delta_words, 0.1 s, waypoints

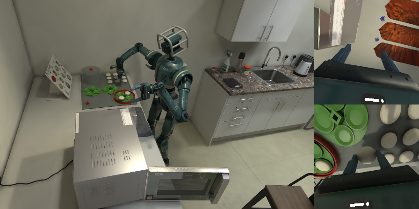R -270 1071 1848, 0 100 0, -37 0 93, 54. L -76 748 1102, -83 9 -55, -8 -100 -3, 88. Base. Camera 2056, 7 59 81, 99 -11 0

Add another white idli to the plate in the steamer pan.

R right 23 up 63 near 47 cw 9 close 6 L right 0 tipnear 1 B500500500
